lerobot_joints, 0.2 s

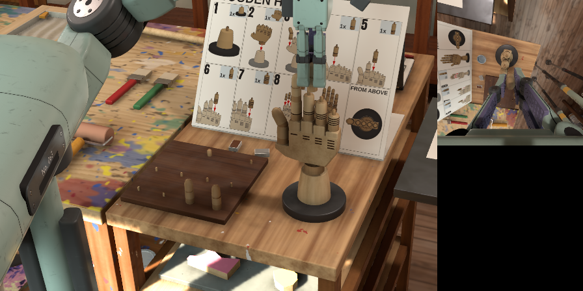R joints 20 121 77 68 63 112 2, 494 -463 271, -1 0 -100, -99 15 1, 14. Torso joints 617. Base. Camera -573 -428 799, 84 10 -53, 8 -100 -6
{"j1.pos": 19.6, "j2.pos": 121.2, "j3.pos": 76.9, "j4.pos": 68.0, "j5.pos": 63.4, "j6.pos": 112.2, "j7.pos": 2.0, "grip.pos": 12, "t1.pos": 616.7, "forward.pos": 0.0, "left.pos": 0.0, "turn_left.pos": 0.0}

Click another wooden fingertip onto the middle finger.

{"j1.pos": 18.6, "j2.pos": 120.9, "j3.pos": 77.1, "j4.pos": 67.4, "j5.pos": 64.5, "j6.pos": 111.9, "j7.pos": 4.1, "grip.pos": 0, "t1.pos": 616.7, "forward.pos": 0.0, "left.pos": 0.1, "turn_left.pos": 0.0}
